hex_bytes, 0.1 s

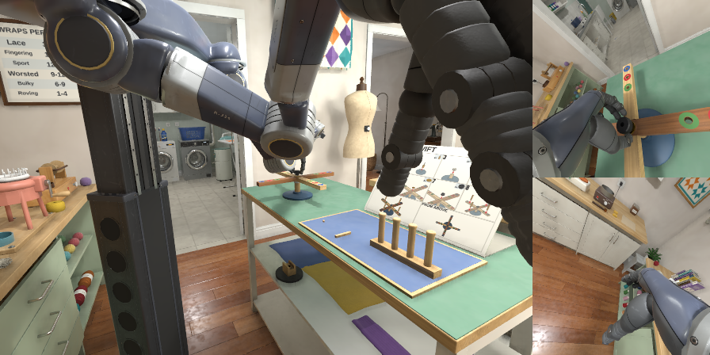R 92 42 109, 2 100 1, 15 0 -99, 96, tips 15 -12 123, 21 106 124, 4 106 125, -13 107 122, -28 104 102. L 140 246 1212, 0 100 1, 71 0 -71, 35, tips 15 -21 124, 24 -71 125, 7 -72 125, -10 -41 65, -22 -39 59. Base. Camera 375, -1 22 98, 100 4 0

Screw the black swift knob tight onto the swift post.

8008008008008008000008008008008008008008008008008008008008008008008008008008077FB5C7A1E800800800800800800800800800800800800800800800800800800
